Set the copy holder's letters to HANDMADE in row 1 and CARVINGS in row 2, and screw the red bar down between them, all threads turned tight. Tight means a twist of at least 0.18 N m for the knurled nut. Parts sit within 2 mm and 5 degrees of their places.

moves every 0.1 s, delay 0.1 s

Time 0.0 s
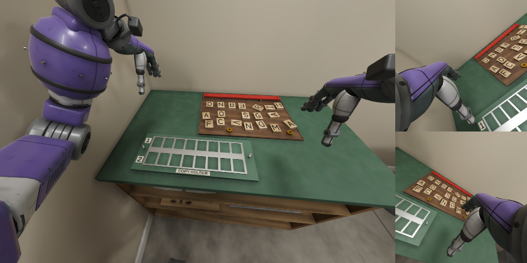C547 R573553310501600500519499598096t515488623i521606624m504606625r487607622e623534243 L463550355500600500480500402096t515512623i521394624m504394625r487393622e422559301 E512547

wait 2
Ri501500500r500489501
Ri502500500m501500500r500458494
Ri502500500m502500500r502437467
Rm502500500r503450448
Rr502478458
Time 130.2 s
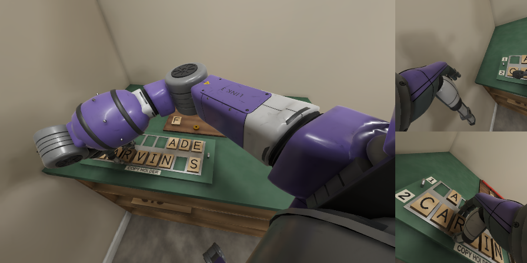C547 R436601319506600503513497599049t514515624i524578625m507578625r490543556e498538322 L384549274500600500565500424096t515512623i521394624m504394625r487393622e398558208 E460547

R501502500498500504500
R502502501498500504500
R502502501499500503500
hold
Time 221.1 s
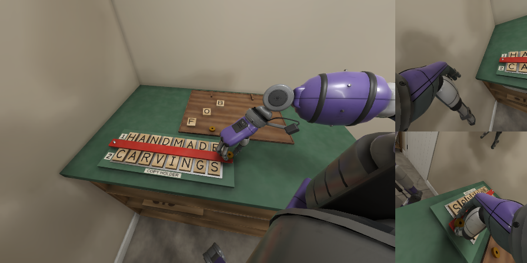C547 R530596316499600499404499472019t515529624i525564626m505564625r490543555e614529292 L403549263500600500565500424096t515512623i521394624m504394625r487393622e394545189 E460547

R500501502501493499500t500499500i500501500m499500500
R500501502501483499500m499501500
R500500501501472500500t499498500i500501500m500502500
R500500501500460500500t500498500i500501500m500503500
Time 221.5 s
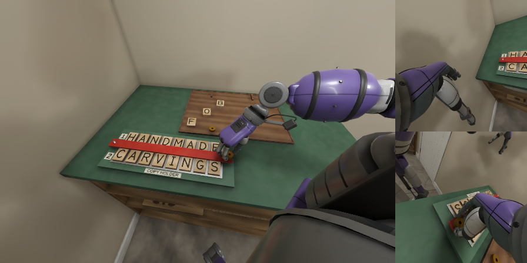C547 R530596316500600500413500450023t515528624i525567626m505565625r490543555e611529298 L403549263500600500565500424096t515512623i521394624m504394625r487393622e394545189 E460547

R501500500500452500500t500497500i500501500
R500500499500448500500t500499500m500502500
R499500499500447500500
R499500499500447500500i500502499r500499502
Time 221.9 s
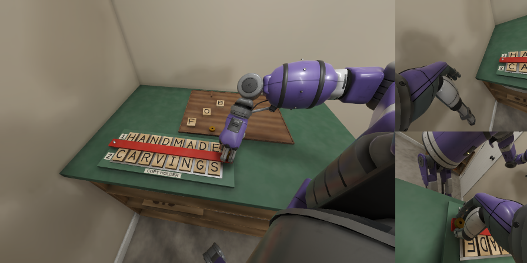C547 R530596316500600500460500408027t515526624i525568626m505568625r490543555e603530310 L403549263500600500565500424096t515512623i521394624m504394625r487393622e394545189 E460547

R500500500500448499500t500499500i499502499m501501500r500499505
R500500500500448499500r500498508e466500528
R499500500500448500500i499500500r500498506
R499500500500448500500r500499505
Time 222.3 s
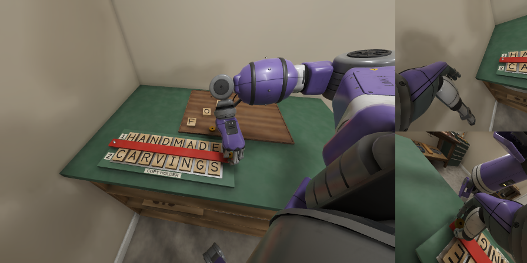C547 R530596316500600500545500411029t515525624i524569625m506569625r490540563e585531326 L403549263500600500565500424096t515512623i521394624m504394625r487393622e394545189 E460547

R500500499500449500500r500500503
R500500499500448500500e475499513
R500500499501450500500r500500501
R500500499501457500500
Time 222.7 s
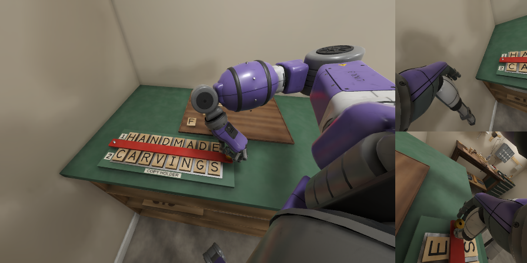C547 R530596316500600500590500457029t515525624i524569625m506569625r490540565e576531330 L403549263500600500565500424096t515512623i521394624m504394625r487393622e394545189 E460547

R500500499500469500500e490498504
R500500500500482500500
hold
hold
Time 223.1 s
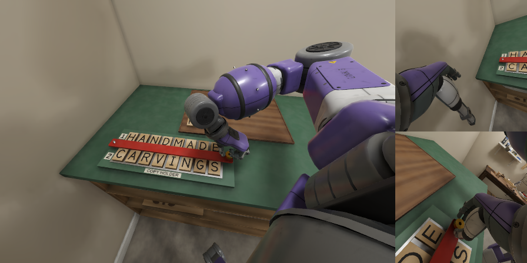C547 R530596316500600500600500496029t515525624i524569625m506569625r490540566e572530332 L403549263500600500565500424096t515512623i521394624m504394625r487393622e394545189 E460547

R500500500500503500500t500501500i500497500m500498500
R500500500500506500500t500503500i500495500m500495500
R500500500500517500500i500495500
R500500500500529500500t500503500i500495500m500495500
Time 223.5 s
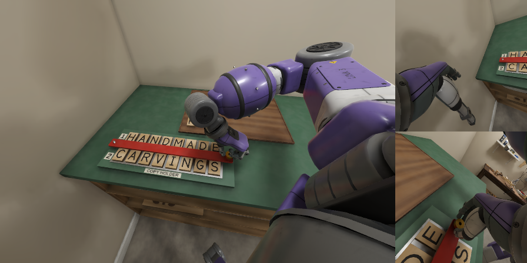C547 R530596316500600500599500489024t515527624i524565625m506566625r490540566e572530332 L403549263500600500565500424096t515512623i521394624m504394625r487393622e394545189 E460547

R500500500500540500500t500499500i500499500m500499500
R500501500499548500500t501506499i499497499m500497499r500500499e519498491
R500500500499551500500t502513497i499494498m500495498r500500497
R500500500500552500500t503517496i499493498m500493497
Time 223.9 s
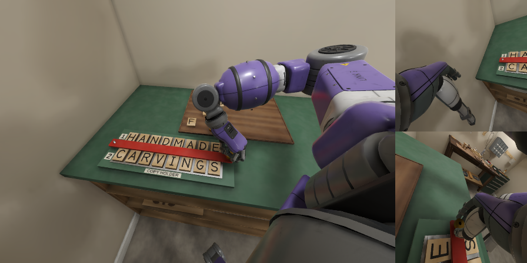C547 R530597316500600500575500434022t514527624i524564625m506564625r490540565e577531330 L403549264500600500565500424096t515512623i521394624m504394625r487393622e394545189 E460547

R500500500500552500500t502513496i499494498m500494497r500500497
R500500500500552500500t501511498r500500497
R500500500500553500500m500494498
R500500500500552500500r500500497
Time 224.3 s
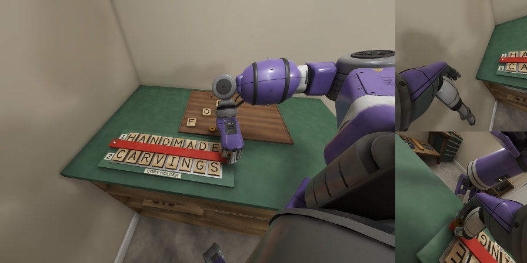C547 R530597316500600500508500400020t515529624i524563625m506564625r490540561e589531322 L403550264500600500565500424096t515512623i521394624m504394625r487393622e394545189 E460547

R500500501500552500500t502511497e534499465
R500500501500552500500r500501497
R500500501500552500500t502512497m499492498e533501458 Le500501502
R500500500500550500500t502513496i499493498m499492497
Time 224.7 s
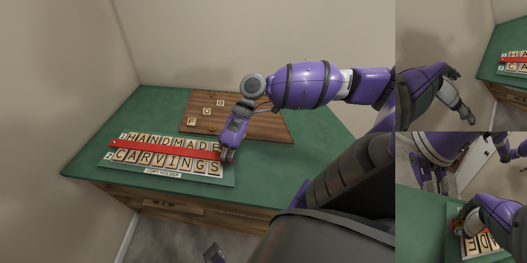C547 R530596316501600500436500423020t515529624i524564625m507565625r490541558e604530308 L403549263500600500565500424096t515512623i521394624m504394625r487393622e394545189 E460547

R500500500500543501500t502514496i499491498m499490496r500501499
R500500501500531500500t501516495
R500500501500518500500r500501499
Rt501513496i498493498m500492497r499501499
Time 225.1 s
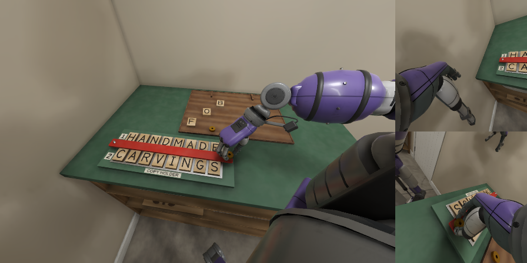C547 R530596316500600499405500469019t516529624i525563625m506564625r490542557e613529294 L403549263500600500565500424096t515512623i521394624m504394625r487393622e394545189 E460547

Rt501515496i498492498
Rt501515495i498492497m500491496
Rt501512497i499494498m500493498
R500500501501497500500t500504499i500498499m500498499
R500500501501494500500t500499500i500501500m500501500e498504504
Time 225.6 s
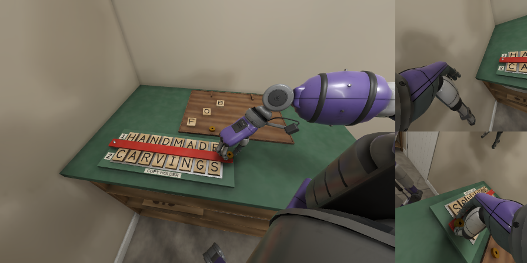C547 R530596316500600499404500471020t516529624i524563625m506564625r489543556e614528292 L403549263500600500565500424096t515512623i521394624m504394625r487393622e394545189 E460547

R500500501500483500500t500499500i500501500m500501500
R500500500500471500500t499498500i500501500m500502500
R499501500500460500500t499498500i500502500m500502500
R499501500500452500500t500497500i500502500m500503500
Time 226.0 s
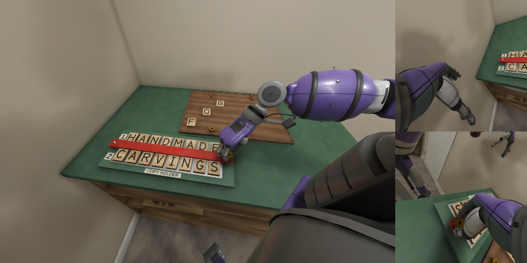C547 R530596316500600500414500449024t516527624i525566626m506566626r489543556e611530297 L403549264500600500565500424096t515512623i521394624m504394625r487393622e394545189 E460547

R500500499500448500500t500499500i499502500
R500499499500447500500i500502500r500499501
R499500500500447499500i500501500r501499505
R499501500500447499500
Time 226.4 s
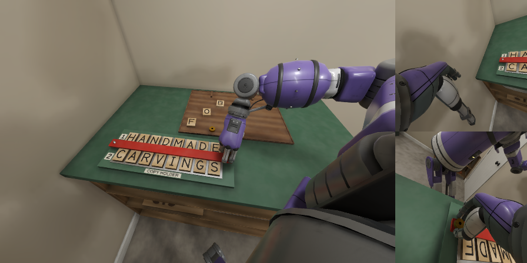C547 R530596316499600500469500405028t516525624i524568626m506569626r489543556e599530314 L403549263500600500565500424096t515512623i521394624m504394625r487393622e394545189 E460547

R500501499500449499500t499499500r500499505e465500528
R500500499500449500500r500499505
R500499500500448500500r500499505
R500500500500447500500
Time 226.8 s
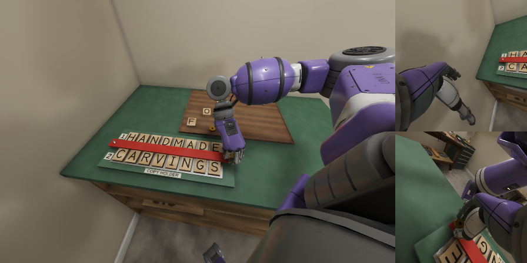C547 R530596316500600500544500410029t515525624i524569626m506569626r490541562e585530326 L403549263500600500565500424096t515512623i521394624m504394625r487393622e394545189 E460547

R499501500500448500500i499500500e475500513
R499500500500451500500
R500500499501459500500
R500500499500468500500e491495505
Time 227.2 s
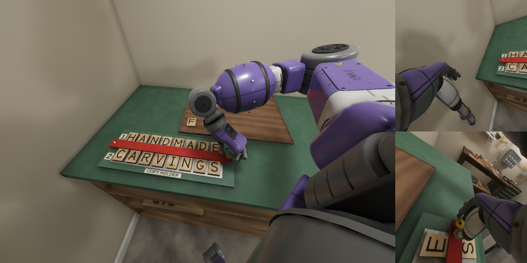C547 R530597316500600500594500465029t515525624i524569626m506569626r490541566e574531331 L403549264500600500565500424096t515512623i521394624m504394625r487393622e394545189 E460547

R500500500500483500500
R500500501500494500500
hold
hold
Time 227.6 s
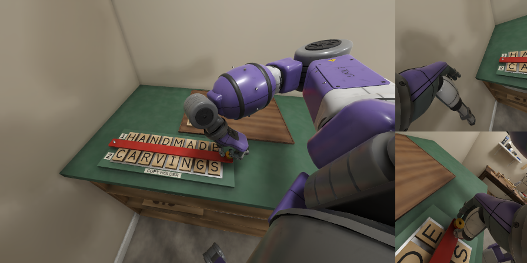C547 R530596316500600500600500495029t515525624i523569626m506569626r490541566e571529332 L403549263500600500565500424096t515512623i521394624m504394625r487393622e394545189 E460547

R500500499500503500500t500502500i500496500m500496500
R500500499500506500500t500505500i500494500m500494500
R500500500500516500500i500494499m500494499
R500500500500528500500t500504500i500499499m500494499
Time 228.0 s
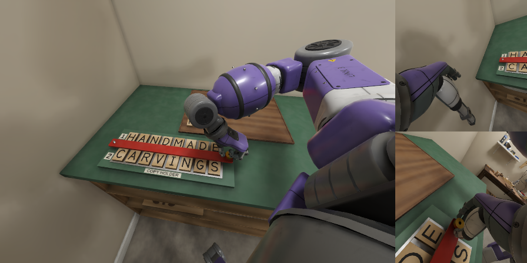C547 R530596316500600500600500491024t515526624i523566626m506565626r490541566e571530332 L403549263500600500565500424096t515512623i521394624m504394625r487393622e394545189 E460547

R500500500500541500500t501501500i500498500m500499500
R500500501500549500500t502507498i500495499m500497498r500500499
R500500501500552500500t503514496i499492498m500494497r500500497e524498488
R500500501500552500500t503518494i499491497m500492496
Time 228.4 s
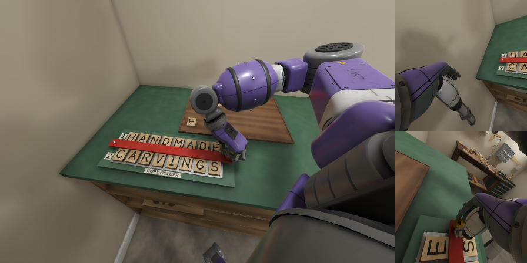C547 R530596316500600500581500441021t514528624i524564626m506563626r490541566e577530330 L403549263500600500565500424096t515512623i521394624m504394625r487393622e394545189 E460547

R500500501500552500500t504517495r500500497
R501500500500552500500i498491497m499492497r500500497
R501499500500553500500
R501499500500553500500r500500497
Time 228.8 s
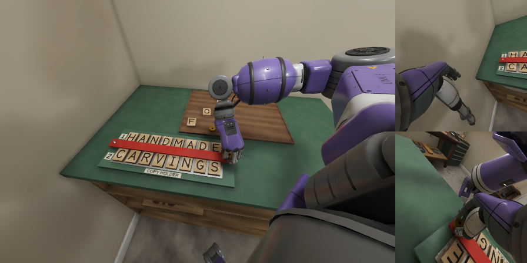C547 R530596316500600500508500400019t514529624i524563625m506562625r490541561e593531320 L403549263500600500565500424096t515512623i521394624m504394625r487393622e394545189 E460547

R501500500500553500500
R501500500500553500500r500501497e535500459
R501500499500553500500
R501500499500552500500e531502454 Le500501500
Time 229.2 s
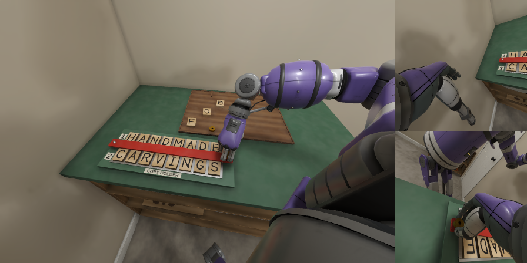C547 R530596316501600500445500417019t514529624i523564625m506562625r490541558e604530309 L403549263500600500565500424096t515512623i521394624m504394625r487393622e394545189 E460547

R501499499500543501500t504517495r500501498
R501500499500533501500
R500500499500518500500
hold
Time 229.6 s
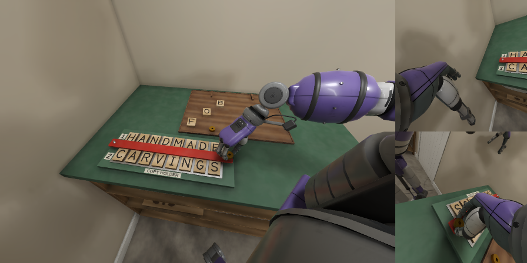C547 R530596316500600499405500469019t514529624i523564625m506562625r490542556e614530292 L403549263500600500565500424096t515512623i521394624m504394625r487393622e394545190 E460547

hold
hold
R500499498501498500500t503513496i499493498m500495498
R500500499500494500500t501504499i500498499m500498499
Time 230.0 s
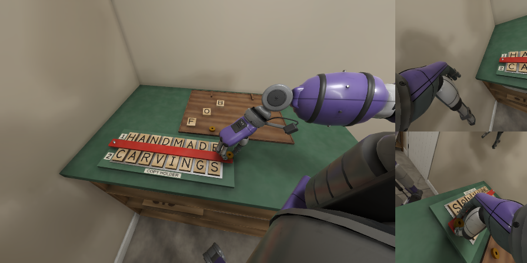C547 R530596316500600500404500470019t514529624i523564625m506562625r490543556e614530292 L403549263500600500565500424096t515512623i521394624m504394625r487393622e394545189 E460547

R500500499500483500500t500499500i500501500m500501500
R500500499500472500500t500499500i500501500
R500500499500460500500t500498500i500502500m500502500
R500500500500451500500t500498500i500502500m500502500
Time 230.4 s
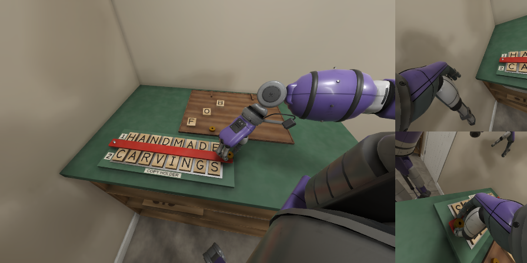C547 R530596316500600500413500450022t515527624i523565625m506563625r490543556e611530298 L403549263500600500565500424096t515512623i521394624m504394625r487393622e394545190 E460547

R500500500500448500500t500498500i500502500m500503500
R499500500500448500500
R499500500500447500500m500503500r500499502
R500500500500448500500i500501500r500499505e463499533
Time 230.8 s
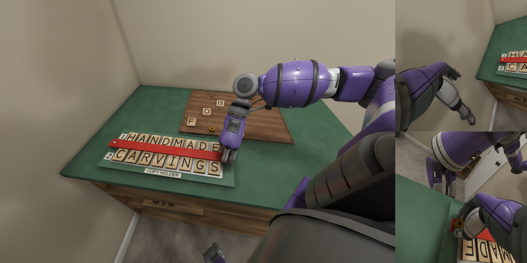C547 R530596316500600500469500405027t515525624i523568625m506566625r490543556e599530314 L403549263500600500565500424096t515512623i521394624m504394625r487393622e394545190 E460547

R500500500500448500500r500498507
R500500500501448500500
R500501499500447500500m501501500r500499505
R500500500500449500500e471498516
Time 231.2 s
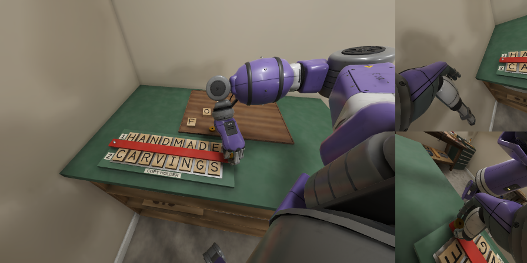C547 R530597316500600500545500411029t515525624i523569625m506568625r490540562e584530326 L403549263500600500565500424096t515512623i521394624m504394625r487393622e394545190 E460547

R500500500500448500500
R500500500501449500500r500500501
R500500499500457500500r500500501
R500500499500469500500
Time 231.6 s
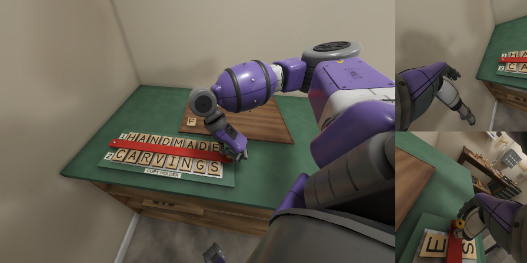C547 R530596316500600500594500466029t515525624i523569625m507569625r490540565e574530331 L403549263500600500565500424096t515512623i521394624m504394625r487393622e394545190 E460547

R500500500500483500500
R500500500500494500500
R500500500
hold
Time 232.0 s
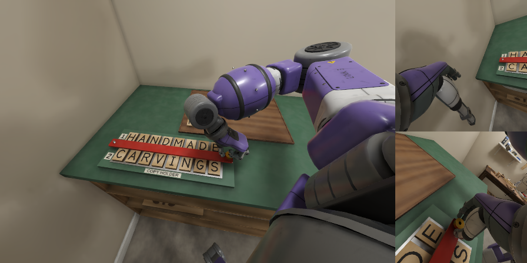C547 R530596316500600500600500495029t515525624i523569625m507569625r490540566e571530332 L403549263500600500565500424096t515512623i521394624m504394625r487393622e394545190 E460547

Rt500502500i500498500m500497500
R500500500500503500500t500504500i500495500m500495500
R500500500500506500500t500504500e499496500
R500500500500516500500t500504500i500495500m500495500
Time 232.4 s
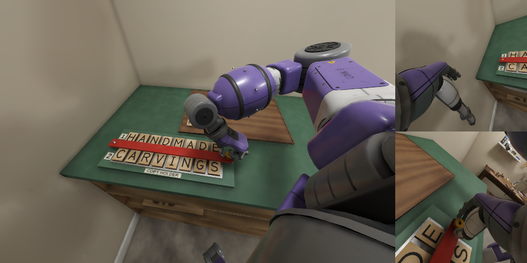C547 R530596316500600500600500493024t515527624i524566625m507566625r490540566e571531332 L403549263500600500565500424096t515512623i521394624m504394625r487393622e394545190 E460547

R499500500500528500500t501502500i500499500m500499500
R500500500500541500500t501508498i499496498m499496498r500500498
R500500500500548500500t502514496i499492497m499494497r500500497
R500500500500553500500t503516495i499492497m499493497
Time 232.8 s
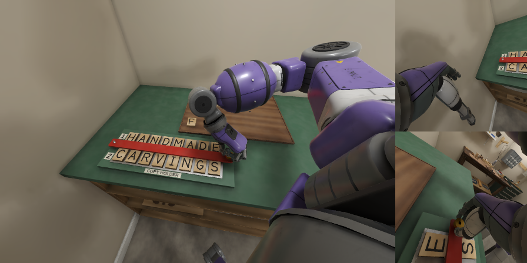C547 R530596316500600500586500450021t514529624i524565625m506564625r490540565e574530331 L403549263500600500565500424096t515512623i521394624m504394625r487393622e394545190 E460547

R500500500500553500500t503516495i499491498r500500497
R501500500500553500500m500494498r500500497
R501500500500552500500
R501500500500552500500r500500497
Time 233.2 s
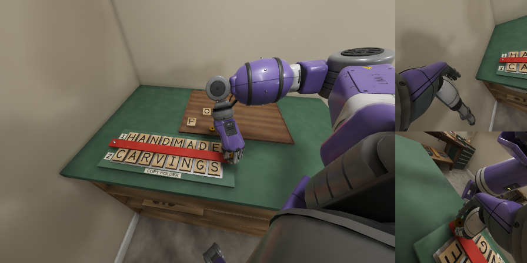C547 R530596316500600500526500403019t514530624i524564625m506563624r490540561e586531325 L403549263500600500565500424096t515512623i521394624m504394625r487393622e394545189 E460547

R501500500500552500500
R501500500500552500500t504516495r500501497
R501500499500551500500e535500461 Le500501500
R501500499500553500500
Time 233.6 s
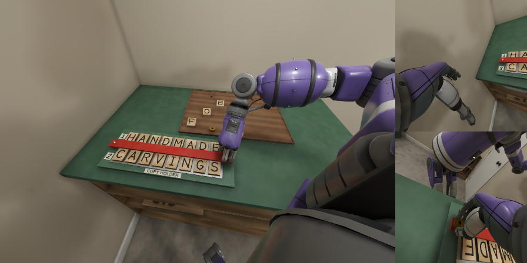C547 R530597316501600500452500412019t514530624i524564625m506563625r490541558e600530313 L403549263500600500565500424096t515512623i521394624m504394625r487393622e394545189 E460547

R501500499500551501500i498491497r500501499
R501500499501542501500e523500461
R500500499501532500500
R500500499500518500500r500501499
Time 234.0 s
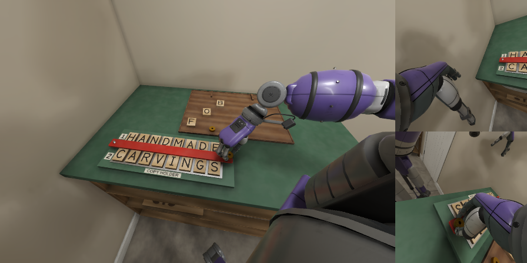C547 R530597316500600500408500461019t514530624i524564625m506563625r490542557e612530296 L403549263500600500565500424096t515512623i521394624m504394625r487393622e394546190 E460547

hold
Rt504514496m500495498
Rt504511497i499493498m500497499
Rt503508498i499495498m500498499
R500500499500498500500t501503500i500498500m500499500
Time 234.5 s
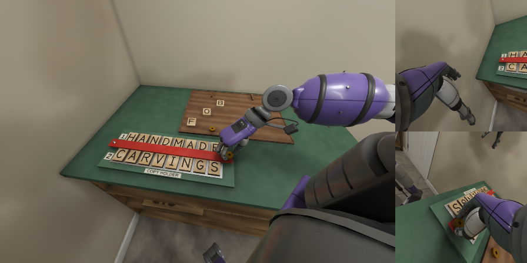C547 R530597316500600500404500471019t514529624i524564625m506563625r490543556e614530292 L403549263500600500565500424096t515512623i521394624m504394625r487393622e394546190 E460547

R500500499500494500500t499500500i500501500m500501500
R500500499500483500500t500499500i500501500
R500500499500472500500t500499500i500502500m500502500
R499500500500460500500t500498500i500502500m500502500
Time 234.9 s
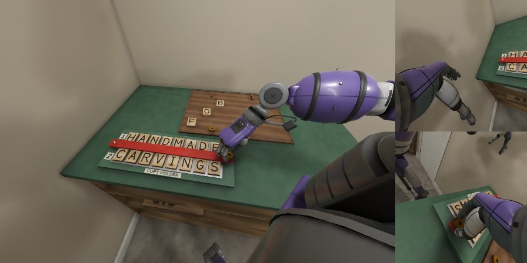C547 R530597316500600500414500449023t514527624i524566625m506565625r490543556e611530298 L403549263500600500565500424096t515512623i521394624m504394625r487393622e394546190 E460547

R499500501500452500500i500502500m500502500
R499500501500448500500
R500500500500448500500t500500499
R500500500500448500500t501500500i500501500m500502500r500499503
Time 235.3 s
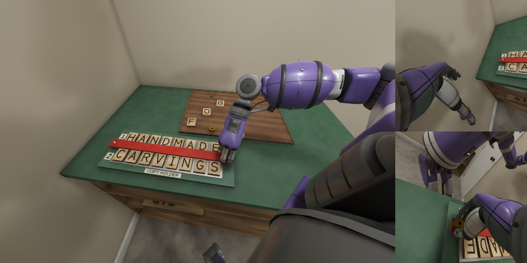C547 R530597316500600500460500408027t514526624i524568625m506566625r490543556e602530310 L403549263500600500565500424096t515512623i521394624m504394625r487393622e394546190 E460547

R500500500500447500500r500499505
R499500500501448500500r500499505e465498528
R499500500501449500500t501499500r500499506
R500500500501448500500
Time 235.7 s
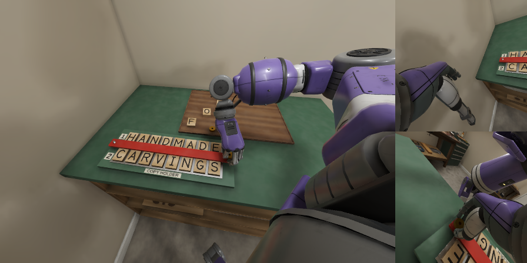C547 R530597316499600500535500406028t515525624i524568625m506568625r490541561e588531323 L403549263500600500565500424096t515512623i521394624m504394625r487393622e394546190 E460547

R500501499500448499500r500499504e470499517
R500500499500448500500 Le500497498
R500500500500449500500
R500500500500457500500
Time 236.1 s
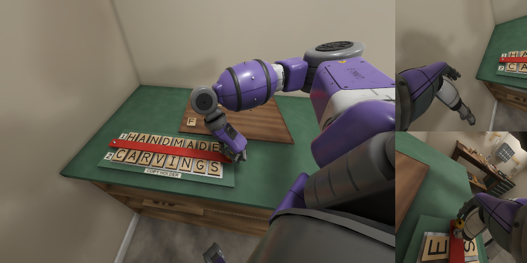C547 R530597316500600500594500466029t515525624i524569625m506568625r490540566e574530331 L403549264500600500565500424096t515512623i521394624m504394625r487393622e394545189 E460547

R500500499500469499500
R500500500500483500500
R500500500500494500500
hold
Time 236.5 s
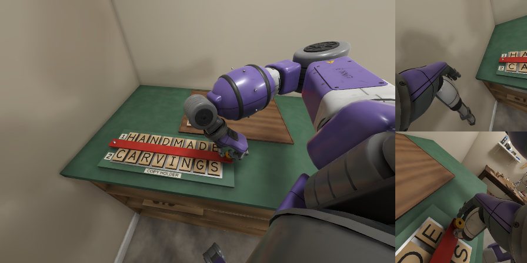C547 R530597316500600500600500495029t515525624i524569625m506568625r490540566e571530332 L403549263500600500565500424096t515512623i521394624m504394625r487393622e394545189 E460547

R500500500
Rt500502500i500497500m501498500
R500500500500502500500t500504500i500495500m501496500
R500500500500506500500i500495500m500496500
R500500500500517500500t500504500i500495500m500496500
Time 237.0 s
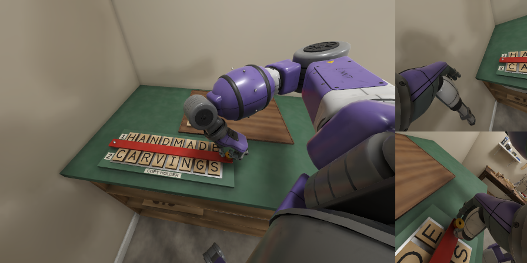C547 R530597316500600500600500493024t515527624i524565626m507566625r490540566e571530332 L403549263500600500565500424096t515512623i521394624m504394625r487393622e394545189 E460547

R500500500500529500500t500501500i499498500m500499500
R500501500500540500500t501508498i499496498m500497498r500500499
R500501500500548500500t502514496i498493497m499494497r500500497e518497492
R500500500500552500500t502516495i499491497m499493497
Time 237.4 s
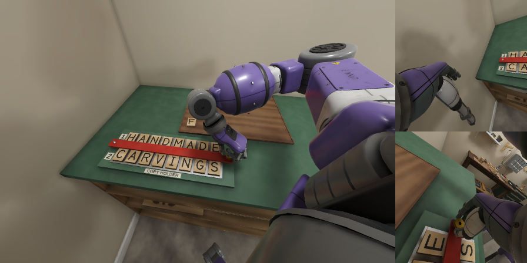C547 R530597316500600500586500449021t515528624i524564625m506564625r490540565e576530330 L403549263500600500565500424096t515512623i521394624m504394625r487393622e394545189 E460547

R499499500500551500500r500500497
R500500500500552500500t502512497m500495499r500500497
R500500500500552500500t502509498i498493499m500497500
R500499499500552500500i498493498r500500497
